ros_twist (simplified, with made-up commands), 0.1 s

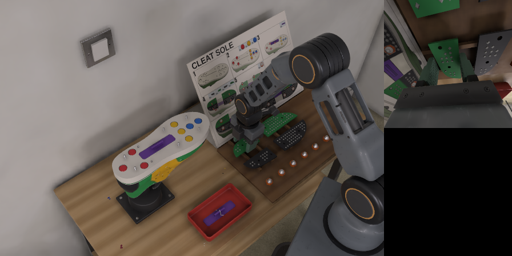R 446 -172 35, 0 0 -100, -94 33 -1, 46. Camera 141 633 1118, 34 -54 -77, -85 -52 -1

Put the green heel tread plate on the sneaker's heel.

twist: {linear: {x: -0.026, y: 0.017, z: 0.164}, angular: {x: 0.00, y: 0.00, z: 0.00}}
gripper: {position: 0.038}
